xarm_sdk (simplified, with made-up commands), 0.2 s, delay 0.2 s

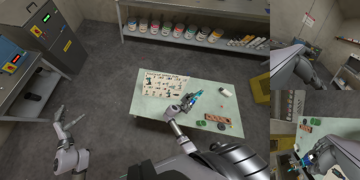R 234 -523 190, 42 -91 -3, -58 -24 -78, 35, tips 15 12 125, 24 81 126, 5 43 74, -11 40 66, -27 38 59. L 383 287 452, 78 -52 -36, -61 -77 -22, 96, tips 15 12 123, 26 -105 124, 5 -106 125, -16 -106 122, -40 -102 103. Base. Head -18 69. Camera 213 -17 958, 34 -11 -93, -31 -95 0
right.set_servo_cartesian([233.7, -522.7, 190.3, -91.9, -39.0, -154.3])
right.set_gripper_position(307)
right.move_thumb(15.3, 12.4, 124.5)
right.move_index(23.5, 80.5, 125.9)
right.move_middle(5.0, 43.5, 74.3)
right.move_ring(-11.3, 40.3, 65.8)
right.move_little(-27.1, 37.7, 59.2)
left.set_servo_cartesian([383.2, 286.7, 451.7, -148.6, -65.4, -67.3])
left.set_gripper_position(850)
left.move_thumb(15.0, 12.0, 123.1)
left.move_index(25.9, -105.4, 124.4)
left.move_middle(5.0, -106.2, 125.3)
left.move_ring(-16.1, -106.3, 121.7)
left.move_little(-39.7, -102.0, 103.2)
base.move(0.0, 0.0, 0.0)
head.move(-17.9, 68.8)

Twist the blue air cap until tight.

right.set_servo_cartesian([230.6, -525.8, 190.1, -98.1, -88.9, -148.1])
right.set_gripper_position(306)
right.move_thumb(15.3, 11.9, 124.5)
right.move_index(23.3, 80.4, 125.9)
right.move_middle(5.0, 44.2, 75.7)
right.move_ring(-11.5, 40.3, 65.9)
right.move_little(-27.3, 37.5, 58.7)
left.set_servo_cartesian([383.3, 286.2, 451.3, -148.7, -65.4, -67.4])
base.move(0.0, 0.1, 0.0)
head.move(-17.8, 68.8)
